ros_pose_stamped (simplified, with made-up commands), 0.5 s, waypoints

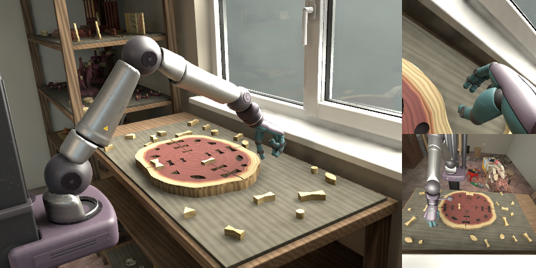R 702 -5 86, -1 -3 -100, 99 -12 0, 32, tips 15 23 124, 24 70 125, 6 71 125, -10 41 66, -22 39 60. Base. Camera -94 -979 582, 46 83 -31, 86 -50 -6
pose: {position: {x: 0.7018, y: -0.0046, z: 0.0855}, orientation: {x: 0.747, y: 0.665, z: -0.011, w: 0.007}}
gripper: {position: 0.0324}
thumb: {thumb_x: 0.0151, thumb_y: 0.0232, thumb_z: 0.1243}
index: {index_x: 0.0237, index_y: 0.0703, index_z: 0.1251}
middle: {middle_x: 0.0063, middle_y: 0.0709, middle_z: 0.1252}
ring: {ring_x: -0.0098, ring_y: 0.0407, ring_z: 0.0665}
little: {little_x: -0.0216, little_y: 0.0388, little_z: 0.0599}
base: {forward: 0.0000, left: 0.0000, turn_left: 0.000}

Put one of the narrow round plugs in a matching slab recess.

pose: {position: {x: 0.8203, y: -0.0868, z: 0.0702}, orientation: {x: 0.792, y: 0.610, z: 0.001, w: 0.002}}
gripper: {position: 0.0325}
thumb: {thumb_x: 0.0158, thumb_y: 0.0228, thumb_z: 0.1244}
index: {index_x: 0.0229, index_y: 0.0703, index_z: 0.1251}
middle: {middle_x: 0.0063, middle_y: 0.0712, middle_z: 0.1254}
ring: {ring_x: -0.0098, ring_y: 0.0407, ring_z: 0.0666}
little: {little_x: -0.0206, little_y: 0.0395, little_z: 0.0591}
